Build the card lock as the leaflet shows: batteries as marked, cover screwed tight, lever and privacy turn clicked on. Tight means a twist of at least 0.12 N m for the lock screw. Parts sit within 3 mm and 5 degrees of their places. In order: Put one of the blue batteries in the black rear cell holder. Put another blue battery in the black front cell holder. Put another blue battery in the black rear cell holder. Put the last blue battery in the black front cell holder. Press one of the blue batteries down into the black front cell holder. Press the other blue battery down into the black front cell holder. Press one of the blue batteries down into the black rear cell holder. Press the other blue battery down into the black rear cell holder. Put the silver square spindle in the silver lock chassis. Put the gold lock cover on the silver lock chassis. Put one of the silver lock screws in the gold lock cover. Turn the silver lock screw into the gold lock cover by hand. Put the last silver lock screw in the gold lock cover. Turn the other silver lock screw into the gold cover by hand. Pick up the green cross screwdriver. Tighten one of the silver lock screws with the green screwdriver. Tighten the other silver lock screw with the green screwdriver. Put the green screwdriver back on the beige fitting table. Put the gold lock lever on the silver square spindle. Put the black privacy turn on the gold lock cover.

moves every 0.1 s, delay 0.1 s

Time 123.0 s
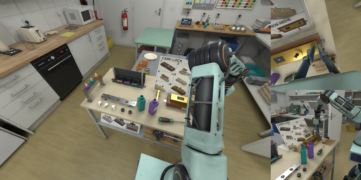C547 R626647354500600500592500461018e553542319

R496486495500490500500
R491486490500478500500
R486493485500464500500
R482499481500453500500
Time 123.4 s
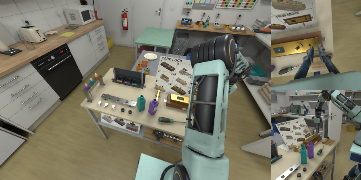C547 R623641351501600501599499484018e551537316

R480502478499448501500
R480502478499447500500
R480503478500447500500
R479503478500447501500
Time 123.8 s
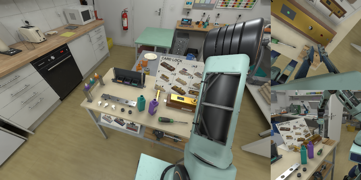C547 R614642342501600501581499559018e550526306

R480503478499448501500
R480505479499448500500
R482515481500453500500
R486526484500462501500
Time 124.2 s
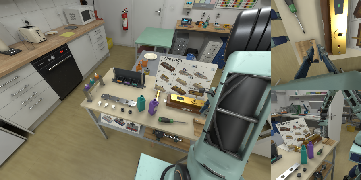C547 R605645333501600501515499599018e551517295

R491527490499475501500
R494521495499486500500
R497511498
R499504499500499500500
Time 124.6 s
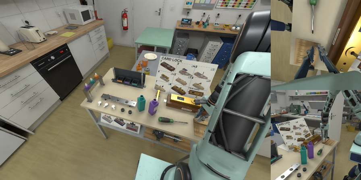C547 R602655329501600500482500598018e555518295

R501500500
hold
hold
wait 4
R499502500
